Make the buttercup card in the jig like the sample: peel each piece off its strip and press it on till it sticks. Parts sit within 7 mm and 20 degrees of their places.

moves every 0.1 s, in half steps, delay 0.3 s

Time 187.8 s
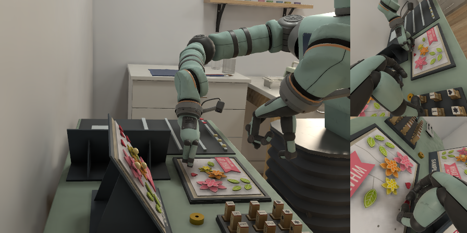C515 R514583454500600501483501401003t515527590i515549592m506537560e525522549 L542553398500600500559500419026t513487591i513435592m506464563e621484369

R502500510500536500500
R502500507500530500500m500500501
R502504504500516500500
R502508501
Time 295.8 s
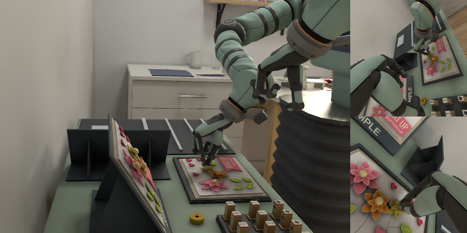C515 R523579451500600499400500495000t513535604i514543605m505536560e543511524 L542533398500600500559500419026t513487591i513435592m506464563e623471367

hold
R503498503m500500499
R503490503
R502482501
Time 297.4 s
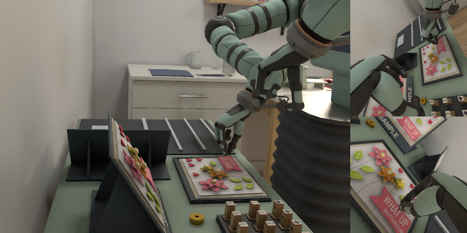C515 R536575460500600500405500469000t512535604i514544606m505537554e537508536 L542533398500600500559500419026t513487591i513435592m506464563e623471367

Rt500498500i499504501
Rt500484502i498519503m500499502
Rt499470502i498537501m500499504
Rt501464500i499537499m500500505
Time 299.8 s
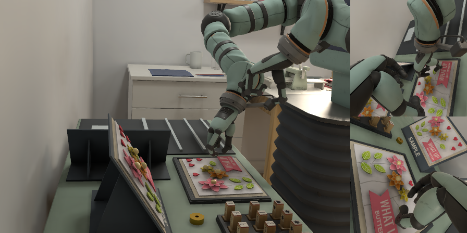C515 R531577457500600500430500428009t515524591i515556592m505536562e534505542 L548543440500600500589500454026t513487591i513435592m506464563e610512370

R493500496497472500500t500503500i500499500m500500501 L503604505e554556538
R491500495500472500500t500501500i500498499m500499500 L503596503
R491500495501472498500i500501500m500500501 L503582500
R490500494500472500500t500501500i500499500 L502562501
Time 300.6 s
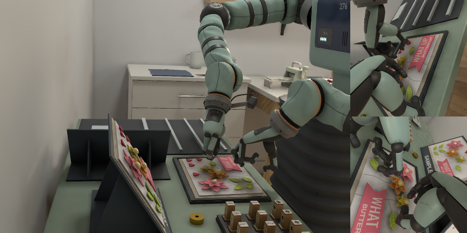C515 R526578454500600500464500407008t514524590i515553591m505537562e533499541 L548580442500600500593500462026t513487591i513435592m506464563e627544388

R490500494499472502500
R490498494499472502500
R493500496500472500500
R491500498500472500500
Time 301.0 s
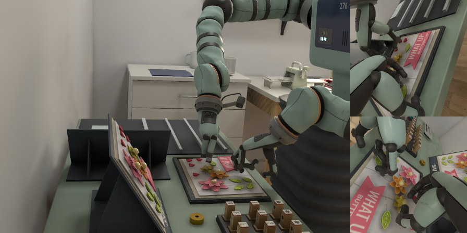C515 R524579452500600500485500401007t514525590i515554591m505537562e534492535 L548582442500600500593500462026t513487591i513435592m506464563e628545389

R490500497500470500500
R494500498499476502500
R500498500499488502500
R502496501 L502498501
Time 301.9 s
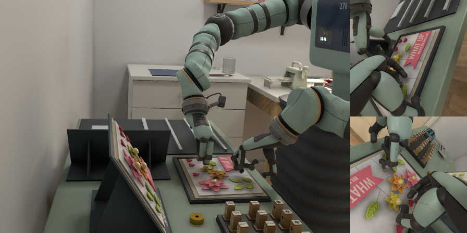C515 R521580450500600500514500401007t514525590i515554591m505537562e536507537 L548582442500600500593500462026t513487591i513435592m506464563e628545389

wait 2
R509502502 L503502503
R514508502 L504508501502498501500
R513510500 L503510500
R507510501 L500506500
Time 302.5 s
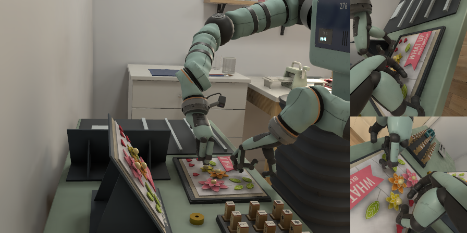C515 R521580450500600500514500401007t514525590i515554591m505537562e536507537 L548582442500600500593500462026t513487591i513435592m506464563e628545389

R503508503 L502504501
R502504501 L502504501
R502500501 L502504501
hold
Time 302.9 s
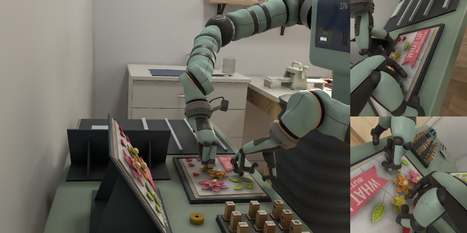C515 R523582450500600500514500401007t514525590i515554591m505537562e537508536 L548584442500600501593500463026t513487591i513435591m506464563e630546390

Li499499502
Li499498502
Rt500502500i500498500
Rt500504500i500496500
R499496502i500496500
Li499498502
Rt500499500i500499500
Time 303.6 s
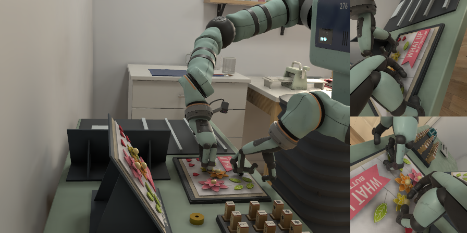C515 R523583450500600500514500401007t514526590i515553591m505537562e537509536 L548585442499600501593501463025t513487591i513435590m506464563e630546390

Rt500500499i500498499m500500499 Li499497503
Rt501501499i501496498m500500497
hold
Rt501502499i501495498m500500497
Rm500500497
hold
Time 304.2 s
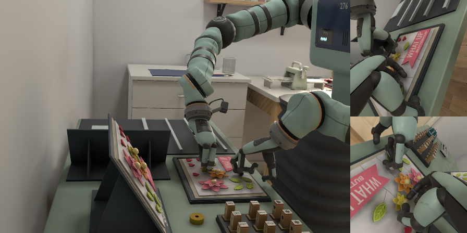C515 R522583450500600500514500401003t515528590i515551592m505537561e537509536 L548585442499600501593501463025t513487591i513435591m506464563e630546390

Rm500500497 Li499496503
hold
Rt500503499m500500498
Rm500501498
hold
Li499495502
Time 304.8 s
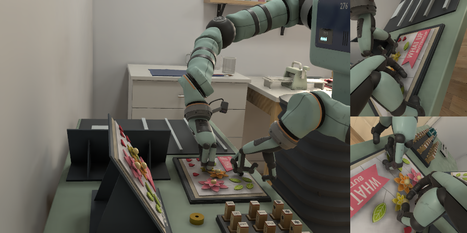C515 R522583450500600500514500401003t515528590i515551592m505537555e537509536 L548584442499600501593501463025t513487591i513435591m506464563e630546390

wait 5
Li499495502
hold
hold
R502496504
R502494504
R502492501
R500492500
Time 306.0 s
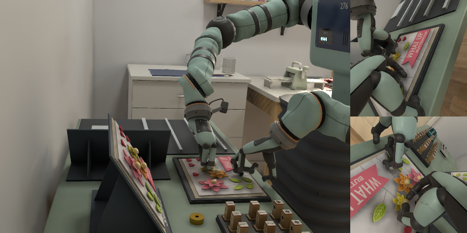C515 R522583450500600500514500401003t515529590i515551592m505538554e537509536 L548585442499600501593501463026t513487591i513435591m506464563e630546390

Li499494502
R502496501
hold
hold
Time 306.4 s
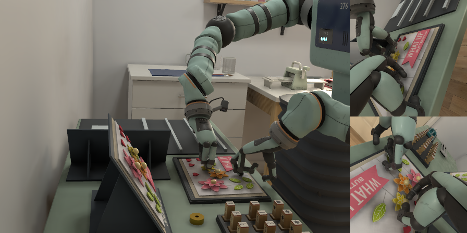C515 R522582450500600500514500401002t515529590i515549591m505538554e537508536 L548585442499600501593501463026t513487591i513435591m506464563e630546390

R499500502 L502496501
L502488501
R500502503 L500478503
R502502501 L502468501i500502500
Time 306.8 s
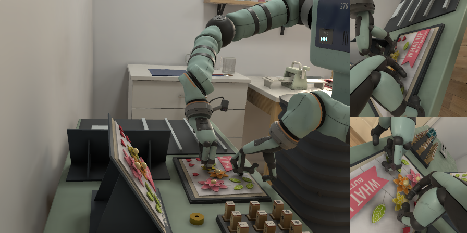C515 R523582450500600500514500401002t515529590i515549591m505538554e537508536 L548585442499600501593501463026t513487591i513434591m506464563e630546390

L503464503i501505499
R503498503 L503466503i501505498
L502480501
hold
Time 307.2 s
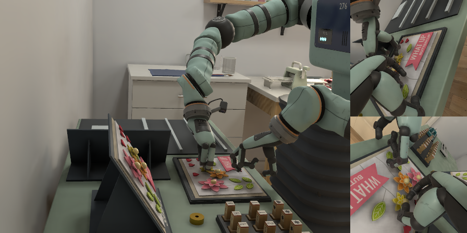C515 R522583450500600500514500401002t515529590i515549591m505538554e537509536 L548580442500600501593500463028t513487591i512430593m506464563e628544388

hold
hold
L502496501t512494502i500493503m499500505
Lt533477501i501475505m498491526
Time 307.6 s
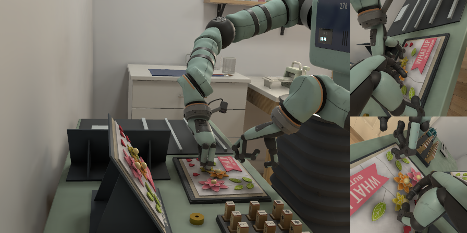C515 R522583450500600500514500401002t515529590i515549591m505538554e537509536 L548577442500600500593500463026t513487591i513434591m506464563e627543388

Lt543459491i503460500m497455542
Lt533447478i506459491m498418524
Lt507446470i507473489m500418496
Lt491461475i506488491
Li504494495m501488492
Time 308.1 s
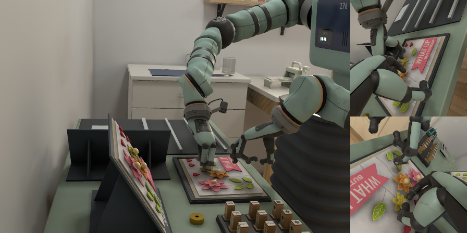C515 R522583450500600500514500401002t515529590i515549591m505538554e537509536 L548576442500600500593500463027t552461590i515402596m503441601e627543388

Lt492495498i499506506m500505504
Lt496510508i493531520m499537517
Lt491524512i492559523m500573501
Lt482534508i496566512m502576470
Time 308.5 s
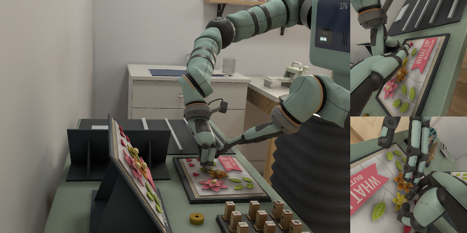C515 R522583450500600500514500401002t515529590i515549591m505538554e537509536 L548576442500600501593500463024t552416562i521383585m503375589e627543388

Lt473537498i499545502m503549461
Lt480526496
Lt488515495
Lt495506498m500501495
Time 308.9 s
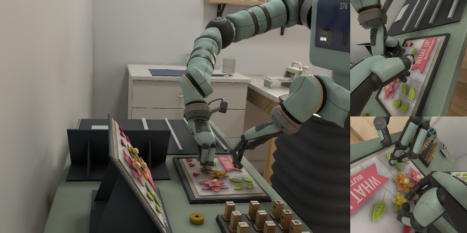C515 R522583450500600500514500401002t515529590i515549591m505538554e537509536 L548576442500600501593500463000t540435574i513434608m503448594e627543388

L499498504499500502500t498503499i500503499m500500495
L492498509502494513500t498502499i500503499
L483496514505488522500t498502499i501504499
L480496517505486528500
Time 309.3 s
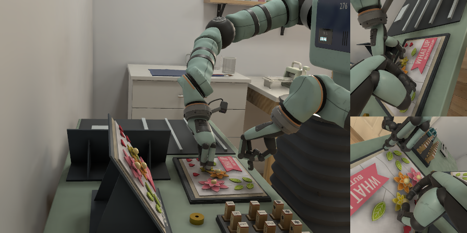C515 R522583450500600500514500401002t515529590i515549591m505538554e537509536 L548576442500600500593500463000t520461569i514455606m505464565e627544388

L479498516507486529500
L479498516507484529500
L479498516507484529500
L480498517505486531500
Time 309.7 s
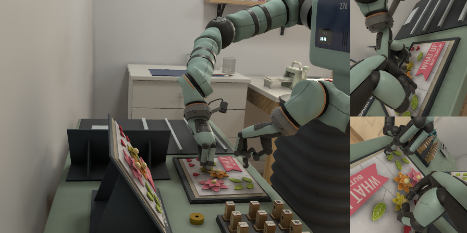C515 R522583450500600500514500401002t515529590i515549591m505538554e537509536 L544576444486599503594514470000t518463568i514459605m505463562e631548393

L480500517505486531500
L479500516507484529500
L479498516505484528500
Rt501504498i500497499 L479498516505486528500
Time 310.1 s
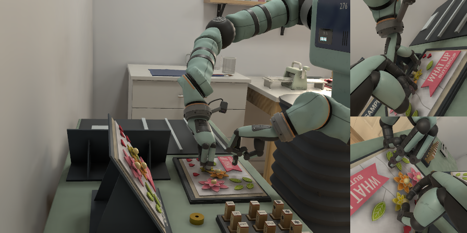C515 R522583450500600500514500401002t515529590i515549591m505538554e537509536 L538576447464593505592536482000t518463568i515460605m505463562e639554404

L480500517505486528500
L490498512503492518500
hold
L500498500
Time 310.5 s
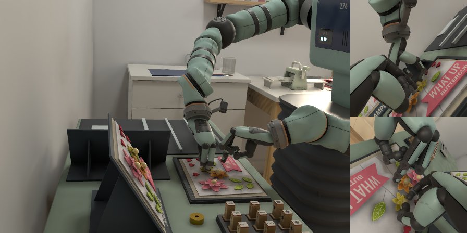C515 R522583450500600500514500401002t515529590i515549591m505538554e537509536 L533577450445583503583555494000t518463568i515460605m505463562e644560419

hold
L500498500500498500500
L499498502499490504500
L496500502499482507500
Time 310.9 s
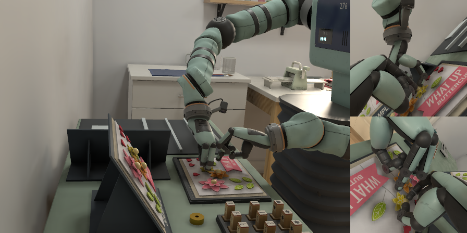C515 R522583450500600500514500401002t515529590i515549591m505538554e537509536 L531577452438579502579562498000t518463568i515460605m505463562e646561426

L496502502498480509500e508506577
L493502502498478509500e505502575
L492502501498478509500e499498575
L493502502498480509500e497494571
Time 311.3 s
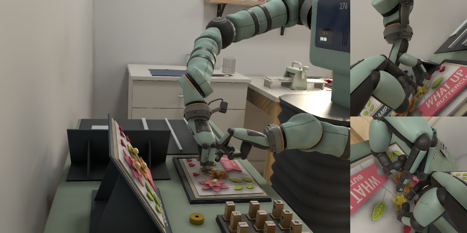C515 R522583450500600500514500401002t515529590i515549591m505538554e537509536 L530577451436577498577564503000t518463568i515460605m505463562e647562434

L493506502499488507500e494496542
L492506501
L496502499
hold
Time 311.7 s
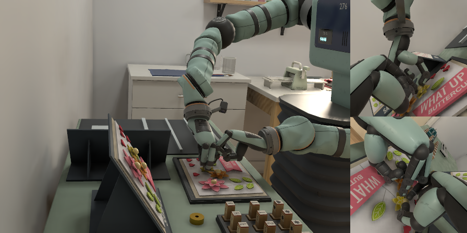C515 R522583450500600500514500401002t515529590i515549591m505538554e537509536 L528578451432572486571569515000t518463568i515460605m505463562e647561452

L502498501
L502498501
hold
L502500501e496504489
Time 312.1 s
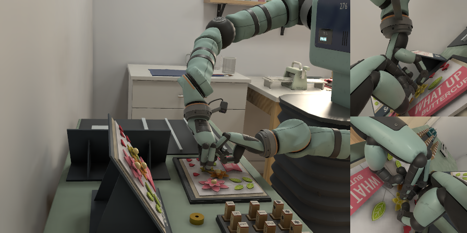C515 R522583450500600500514500401002t515529590i515549591m505538554e537509536 L527579451432572485570570515000t518463568i515460605m505463562e646561452

L502502501e496504486
L502504501e496502486
L502502501e496502489
L502502501e498502487
L502502501e496502486
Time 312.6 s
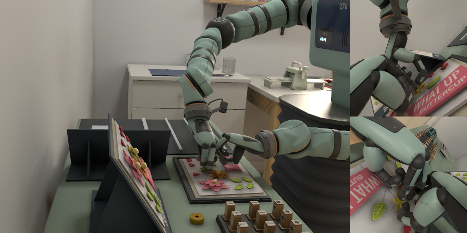C515 R522583450500600500514500401002t515529590i515549591m505538554e537509536 L527580451432572485570570515000t518463568i515460605m505463562e646562450

hold
hold
Rt500505498 L500502500i500502499
Rt500506497i501495498 Le496502489
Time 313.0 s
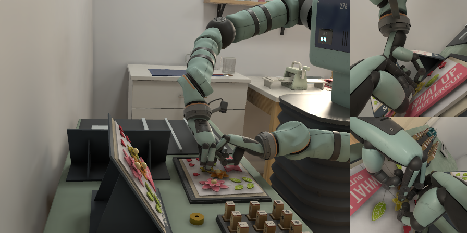C515 R522583450500600500514500401002t515529590i515549591m505538554e537509536 L527581451432572485570570515000t518463568i515459605m505463562e646562448

R500498500m500500499 L502502501
R499496502 Li500505498
R497496500 Li500505499
R497496500
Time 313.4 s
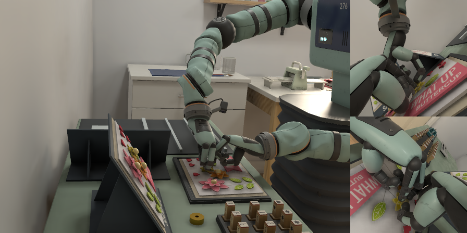C515 R522583450500600500514500401002t515529590i515549591m505538554e537509536 L527581451432571485570570515000t518463568i514458605m505463562e646562447

R499496502
R499494502
Rt501505498i501495498 Li500503499
R500496500
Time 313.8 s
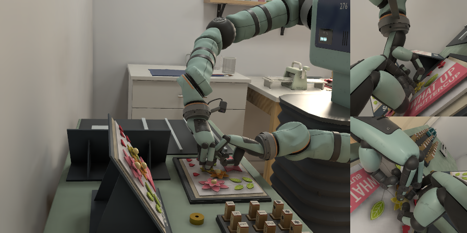C515 R522583450500600500514500401002t515529590i515549592m505538553e537509536 L527581451432571485570570515000t518463568i514458605m505463562e646562446

hold
Ri500496498 Li500504499
Rt500504498
L501494498i501505498e496502489
